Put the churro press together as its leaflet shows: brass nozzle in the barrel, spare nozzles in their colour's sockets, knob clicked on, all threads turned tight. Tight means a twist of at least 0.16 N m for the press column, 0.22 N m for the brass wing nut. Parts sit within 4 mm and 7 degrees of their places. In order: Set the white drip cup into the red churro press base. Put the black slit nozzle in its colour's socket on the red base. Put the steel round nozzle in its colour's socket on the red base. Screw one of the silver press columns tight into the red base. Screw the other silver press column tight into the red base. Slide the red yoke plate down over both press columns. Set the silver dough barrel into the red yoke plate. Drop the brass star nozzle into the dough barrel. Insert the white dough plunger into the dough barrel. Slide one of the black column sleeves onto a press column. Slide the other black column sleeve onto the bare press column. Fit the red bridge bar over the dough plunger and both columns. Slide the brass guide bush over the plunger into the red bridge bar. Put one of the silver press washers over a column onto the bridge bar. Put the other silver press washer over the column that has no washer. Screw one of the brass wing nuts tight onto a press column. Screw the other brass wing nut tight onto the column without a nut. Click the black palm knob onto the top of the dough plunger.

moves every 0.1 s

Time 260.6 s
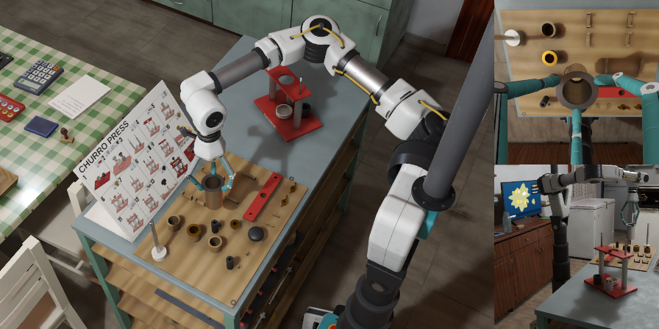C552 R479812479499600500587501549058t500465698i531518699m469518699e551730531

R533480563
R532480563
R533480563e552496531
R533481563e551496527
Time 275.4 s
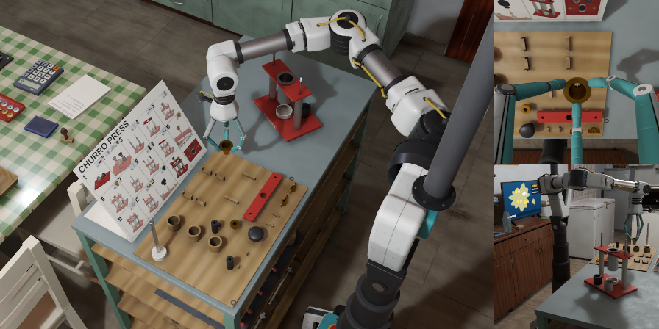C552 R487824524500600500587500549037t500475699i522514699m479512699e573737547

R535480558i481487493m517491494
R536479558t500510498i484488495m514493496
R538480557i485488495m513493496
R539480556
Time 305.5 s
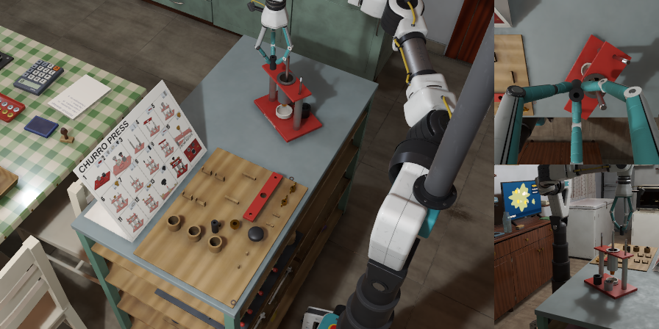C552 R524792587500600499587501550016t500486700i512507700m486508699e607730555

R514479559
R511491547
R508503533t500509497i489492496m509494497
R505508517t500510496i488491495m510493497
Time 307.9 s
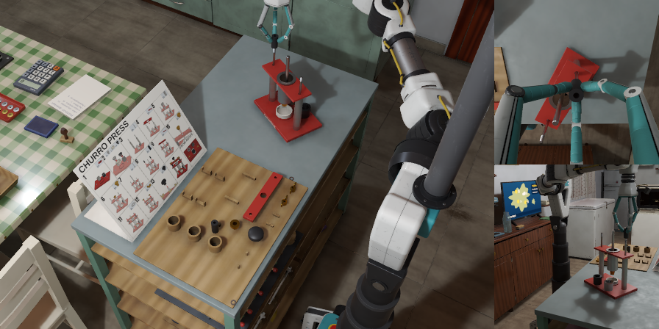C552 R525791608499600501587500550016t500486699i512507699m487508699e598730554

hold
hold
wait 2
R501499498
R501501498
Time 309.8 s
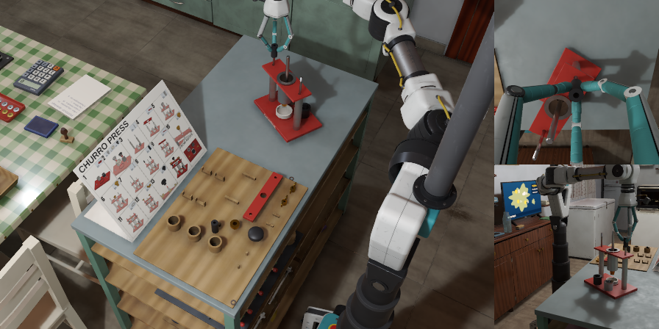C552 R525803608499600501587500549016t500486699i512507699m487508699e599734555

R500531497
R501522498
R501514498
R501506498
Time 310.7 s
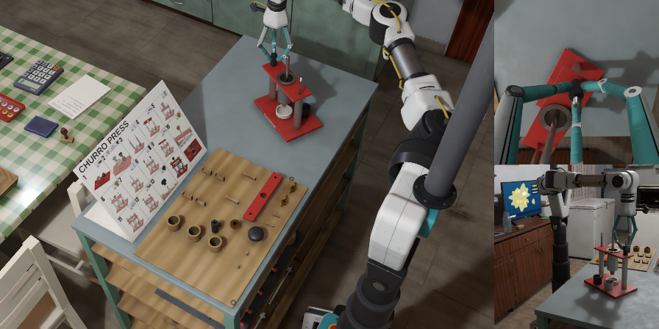C552 R525811608499600501587500549016t500486699i512507699m487508699e600738556

Rt500499500i501500500m499500500
Rt500499500i501501500m499501500
Rt500499500i501501500m498501500
Rt500498500i502501500m498501500
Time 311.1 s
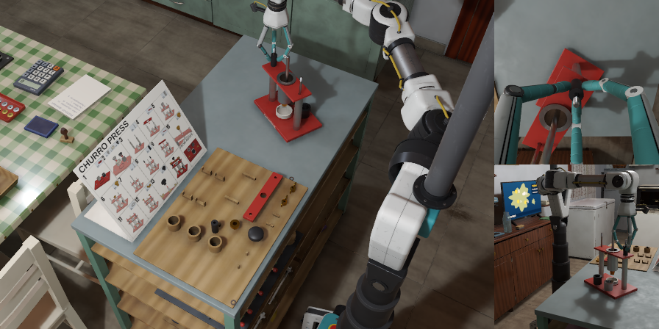C552 R525811608499600501587500549021t500484700i514508700m484509699e600738556

Rt500497500i503501500m497502500
Rt500497500i503502500m499501500
Rt500498500m499500500
Ri501501500
R501497498t500499500m499500500
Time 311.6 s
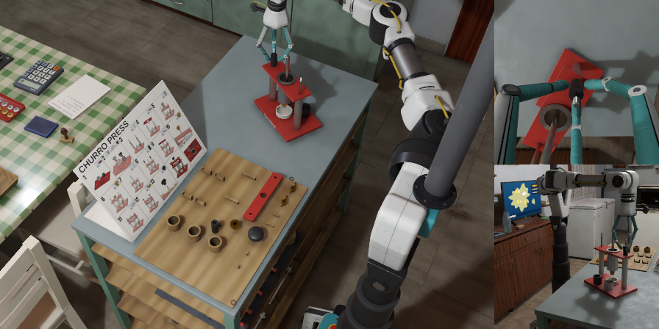C552 R525811608499600501587500549027t500480700i517510700m482510699e600738556

R501490498
R501481498
R501471497
R500465497t500498500i503502500m498501500
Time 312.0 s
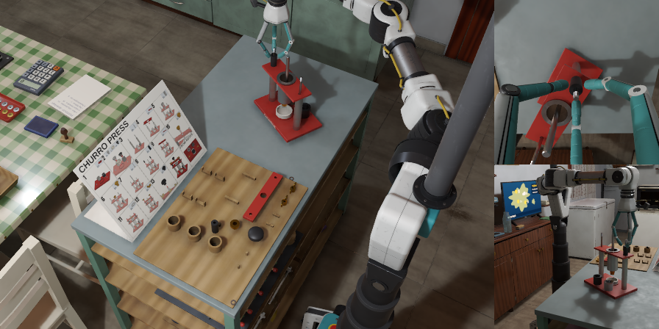C552 R525805608499600501587500550029t500479700i518510700m482510699e600736556

R499460495t500496500i504502500m497502500
R498459489t500497500
R492467472e499484498
R486479454
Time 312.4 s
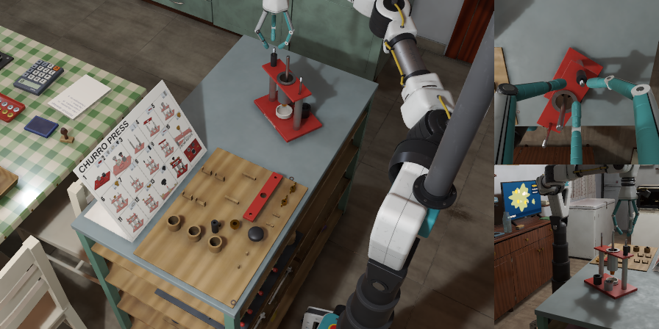C552 R524794604499600501587500549036t500476700i521512700m479512699e600731555

R482496441
R480510434
R479519433499500500500
R479522432
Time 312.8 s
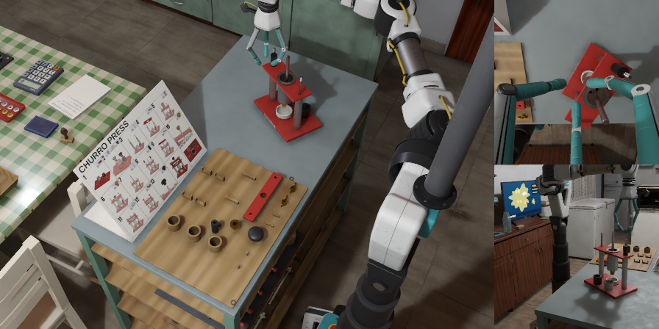C552 R517797584499600502587500550036t500476700i521512700m479512699e602730555

R479522432
R479523432e491503499
R479522432499500500500e484502498
R479523433
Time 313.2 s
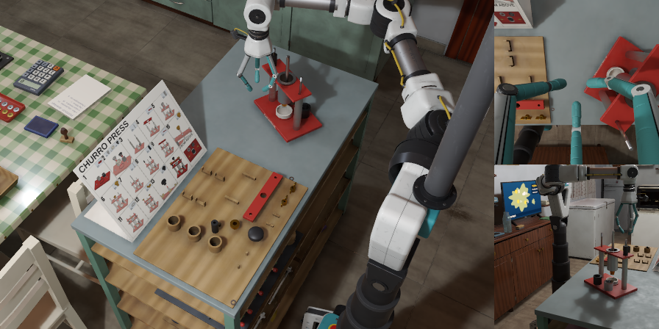C552 R510804563499600501587500550036t500476700i521512700m479512699e600731555

R479522433
R479523433
R479523433
R479523433
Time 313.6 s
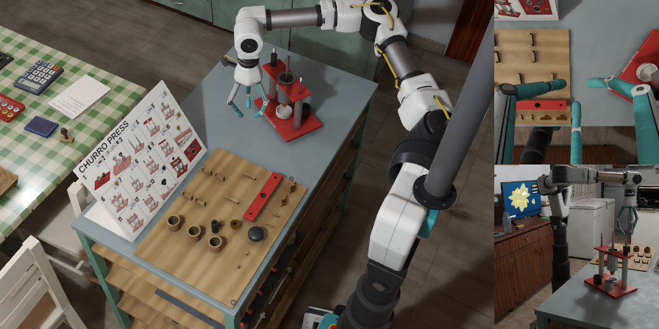C552 R502812541500600501587500550036t500476700i521512700m479512699e592733553

R478523432
R478522432e463505488
R479523432499500500500e462503486
R479522433e459504483
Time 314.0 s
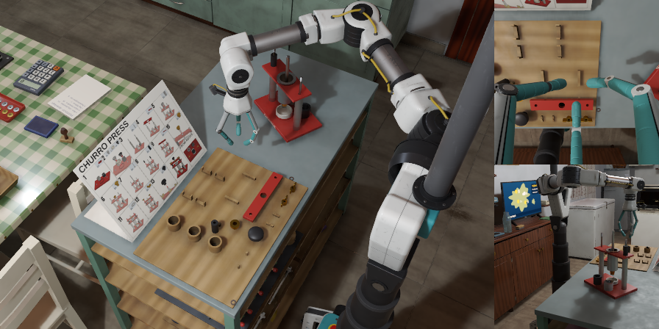C552 R495820520500600501587500550036t500476700i521512700m479512699e579734550

R479523433
R479523433
R479523433
R479522433
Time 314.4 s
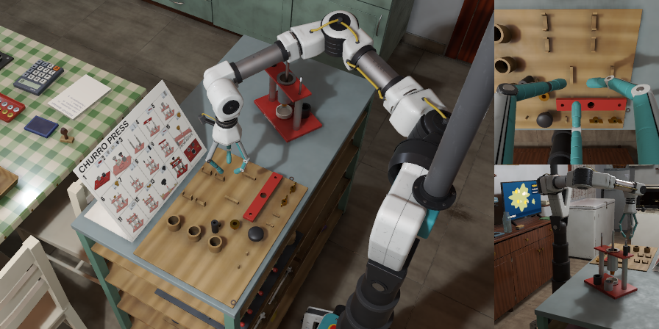C552 R488828499500600500587500549036t500476700i521512700m479512699e565736543

R479523433
R479523433
R480524436
R482526442e463515466
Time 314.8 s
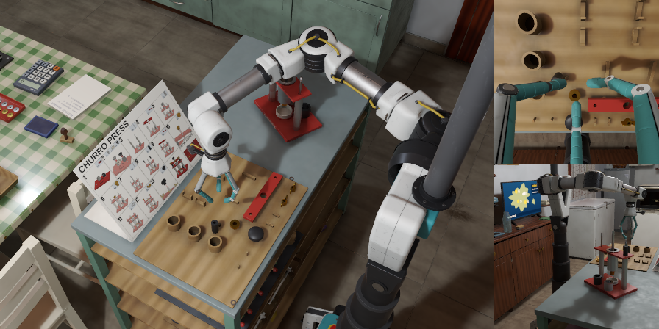C552 R480836478500600500587500550036t500476700i521512700m479512699e550741532

R487528456
R492529472500500500500
R497521486
hold
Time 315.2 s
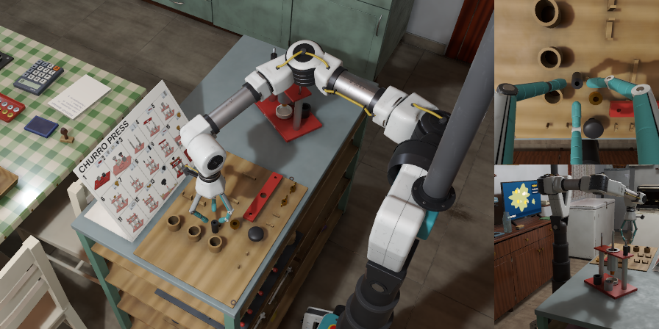C552 R477845469500600500587500549036t500476700i521512700m479512699e542745524

hold
R500500499
hold
R500499499
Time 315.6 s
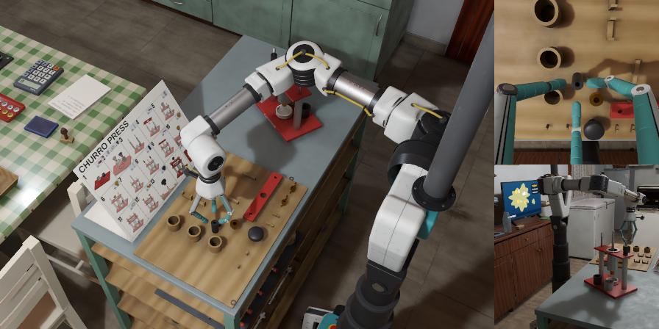C552 R477845469500600500587500549036t500476700i521512700m479512699e542746524

hold
hold
R501499500
hold
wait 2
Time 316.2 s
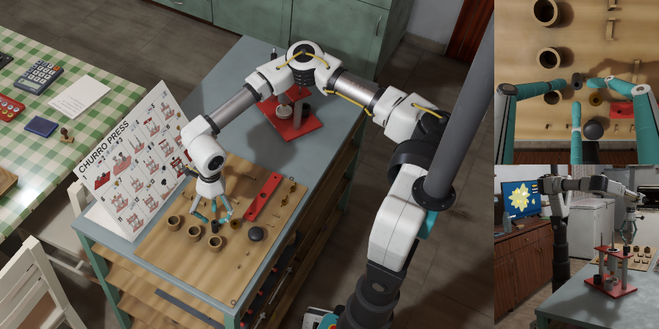C552 R477845469500600500587500549036t500476700i521512700m479512699e542746524

hold
R500505498
R501512498
R501520498
R501523499
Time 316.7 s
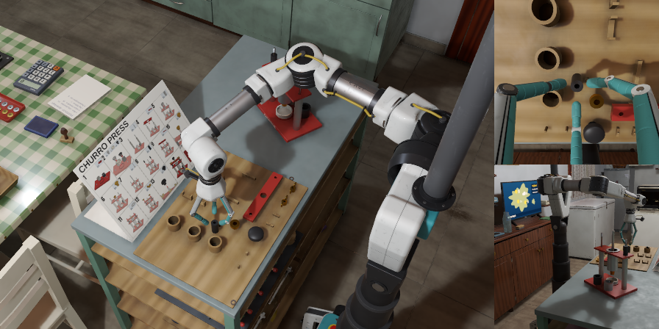C552 R478848469500600500587500549036t500476700i521512700m479512699e542748524

R501522499
R501518498
R500511498
hold
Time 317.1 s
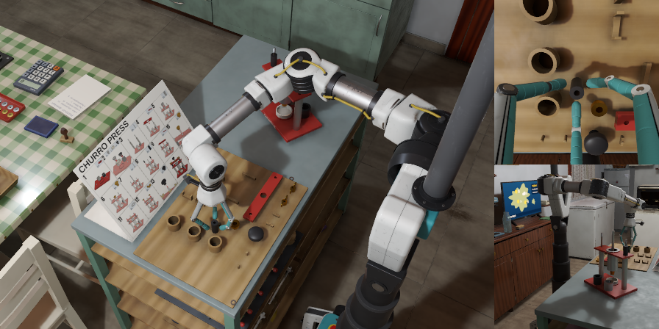C552 R478855469500600500587500549036t500476700i521512700m479512699e541752523

hold
Rt500503500i497499500m502499500
Rt500505500i495497500m504498500
Rt500505500i495497500m504498500
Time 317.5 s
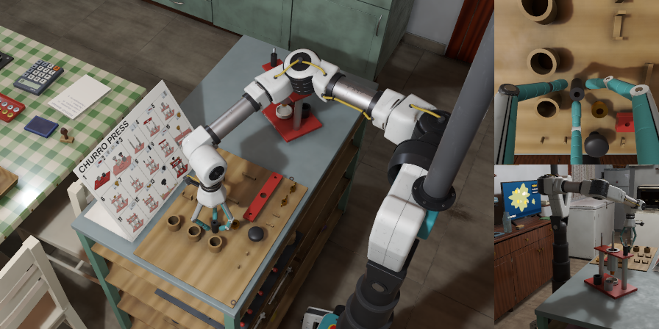C552 R477855469500600500587500549030t500479700i519511700m481511699e541752523

Rt500505500i495497500m504498500
Rt500505500i495497500m504498500
Rt500505500i495497500m504498500
Rt500505500i495497500m504498500
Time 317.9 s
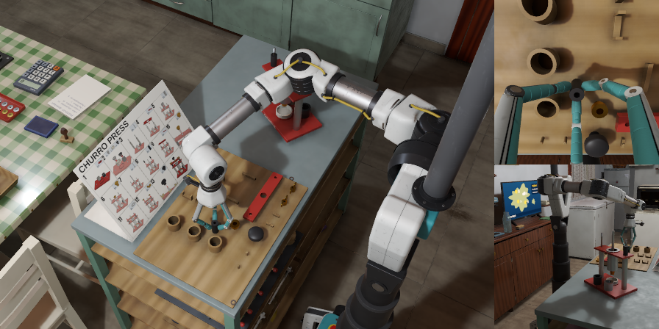C552 R477855469500600500587500549019t500485700i513508700m485509700e541752523

Rt500502500i497499499m501499500
Rt500505498i492496497m506496498
Rt500509496i487492494m512493495
Rt500512496i485490494m515492494
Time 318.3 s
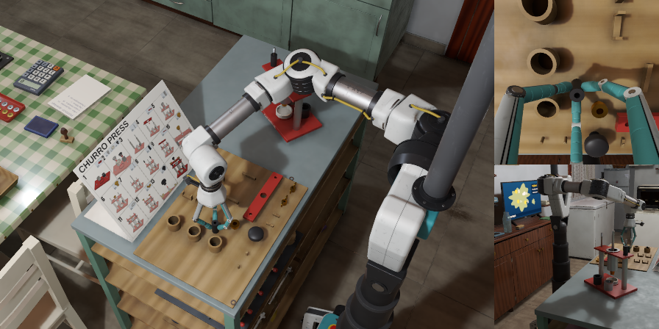C552 R477855469500600500587500549017t500486699i512508700m486508699e541752523

Rt500511496
Rt500509497i488492495m512494496
Rt500507498i490493496m510496497
hold
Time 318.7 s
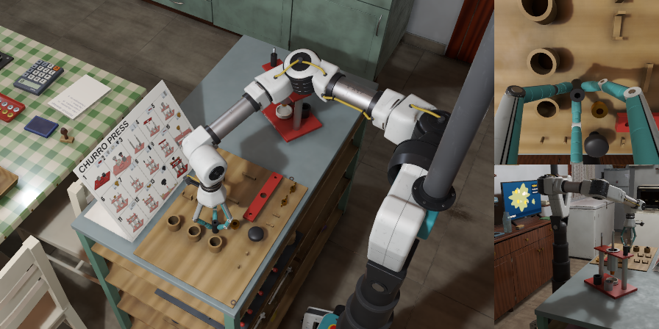C552 R477855469500600500587500549016t500487699i512507700m486508699e541752523

hold
R501490499
R501480499
R504469504
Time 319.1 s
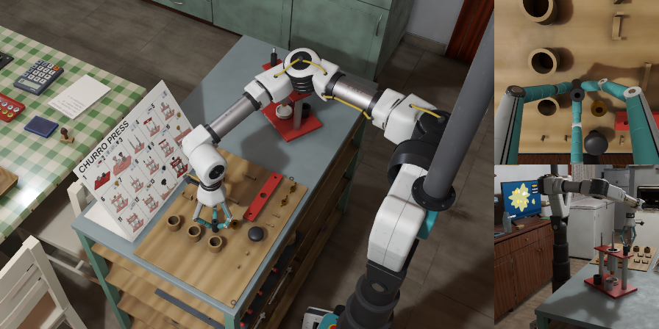C552 R477853469500600500587500549016t500486699i512507700m487508699e541751524

R509463510
R517461524
R526462536
R533464547e542476537
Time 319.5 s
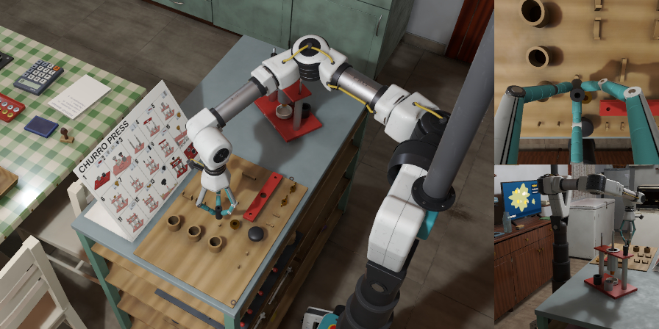C552 R482842475500600500587500549016t500486699i513507700m487508699e548744530

R537466551
R538466553
R538467553
R538467553
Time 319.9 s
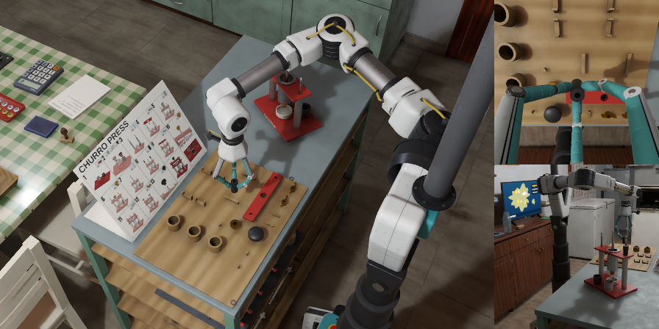C552 R494831493499600500587501550016t500486699i513507700m487508699e565737543

R538467553501500499500
R538467552
R538467552e558489520
R538467552
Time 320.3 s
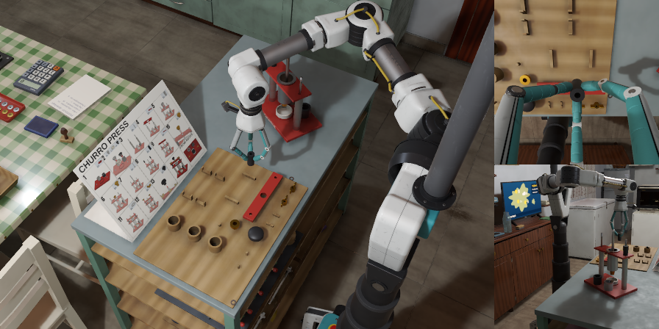C552 R506820510500600500587500550016t500486699i513507700m487508699e584733551

R537467553i488494496m509494497
R538467553
R538467553
R538467553501500499500
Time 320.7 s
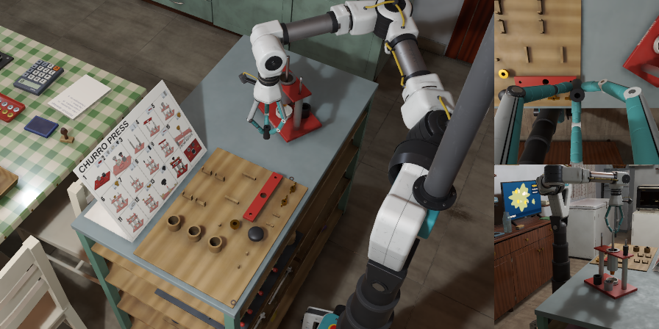C552 R519810528500600500587500550016t500486699i512508700m486508699e603732555

R538467553e549499503
R537467553e546499501
R537467552t500506498i490493496m511495496
R537467552
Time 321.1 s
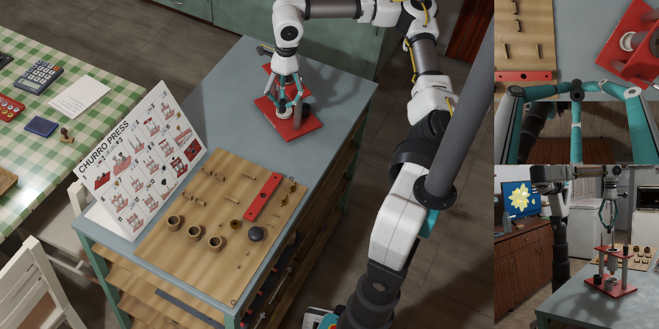C552 R531800546500600501587500550016t500486699i512508700m486508699e619732556

R538467552501500499500
R537468551
R535472548
R528485538
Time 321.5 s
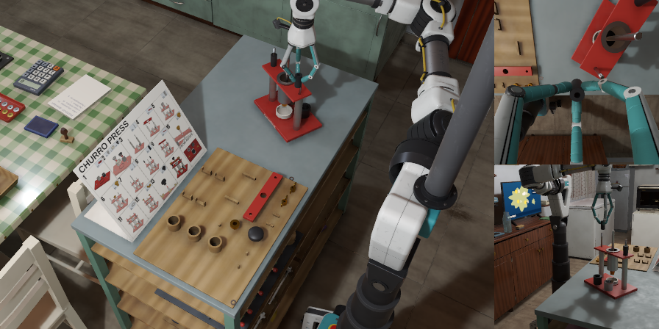C552 R543790563500600501587499550016t500486699i513507700m487508699e630733555

R521499528
R512505515
R505504506
hold
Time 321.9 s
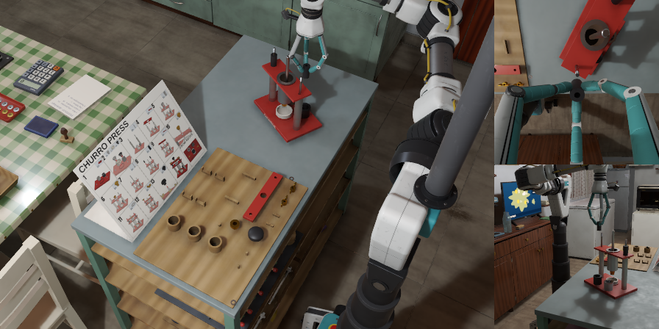C552 R548790571501600501587499550016t500486699i513507700m487508699e634735555

hold
hold
hold
R495499501
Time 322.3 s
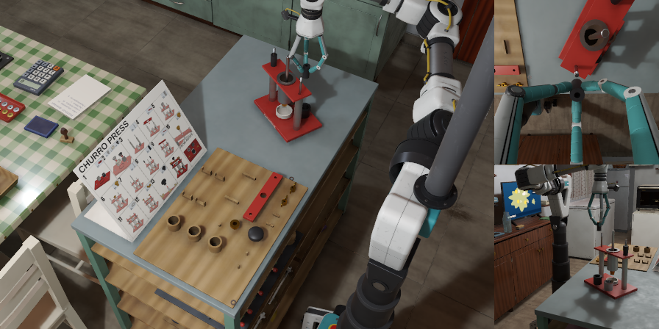C552 R548790571501600501587498550016t500486699i513507700m487508699e634735555

R490500504
R490501505
R493502503
R497502500
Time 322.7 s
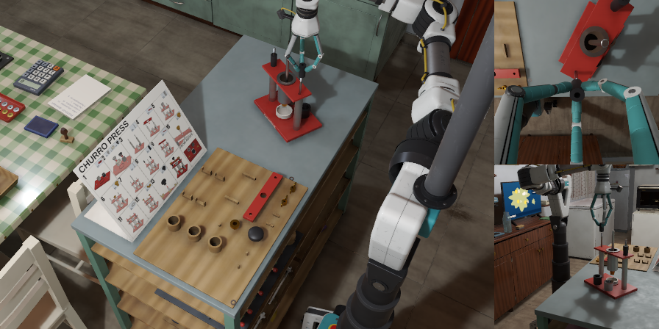C552 R545791573501600501587498550016t500486699i513507700m487508699e631734555

hold
R500499498
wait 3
R501499498
R501500498
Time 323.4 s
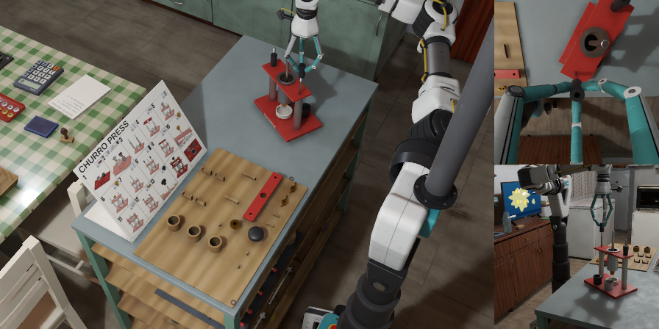C552 R545791573501600501587498550016t500486699i513507700m487508699e631734555

R501502498
R501503498
R501504498e503498499
R500504498e503498499
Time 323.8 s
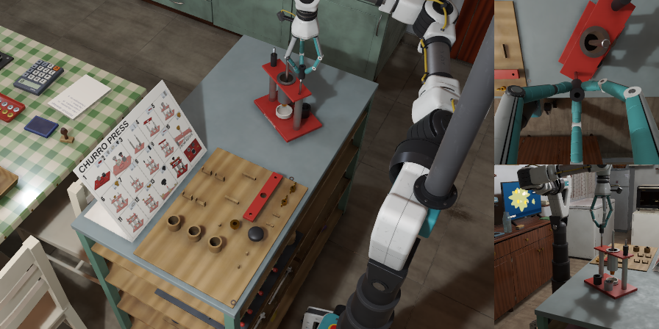C552 R545793573501600501587498549016t500486699i513507700m487508699e631735555

Re500500500
hold
hold
R501499499
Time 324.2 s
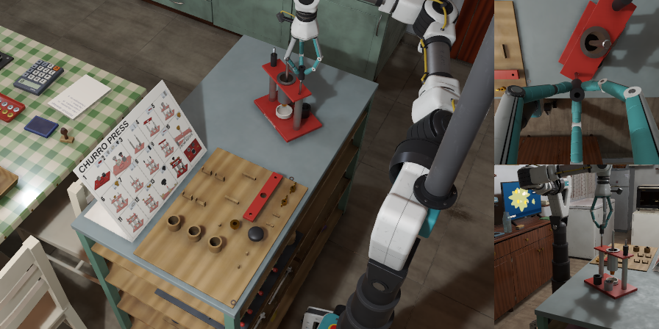C552 R545793573501600501587498550016t500486699i513507700m487508699e631734555

hold
hold
R500507498
R500517498
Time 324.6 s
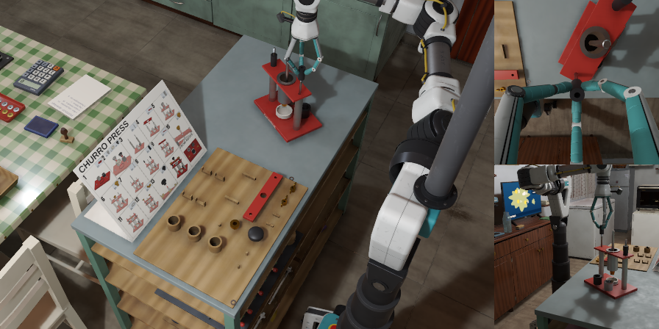C552 R545795573501600501587498550016t500486699i513507700m487508699e631734555

R500529498
R501535498i488494495m509496497
R501535498
R500530498
